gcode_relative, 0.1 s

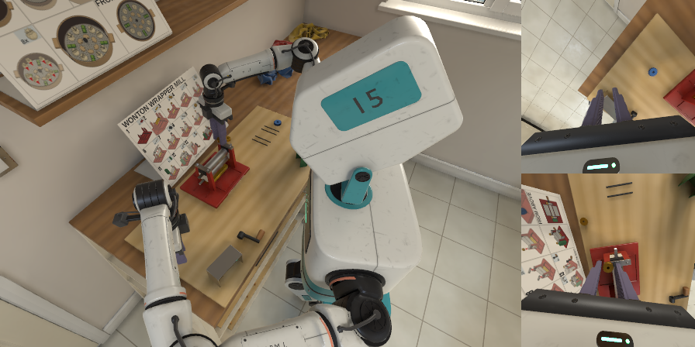R 463 -381 1013, 0 0 -100, -75 66 0, 31. L 461 99 1049, 0 0 -100, 40 -92 0, 22. Base. Camera 214 401 1773, 8 -64 -77, -99 -12 0

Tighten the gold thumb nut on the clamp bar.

T1 G91 G1 X0.2 Y0.3 Z0.2 A0.2 B-0.3 C11.2 S31.5
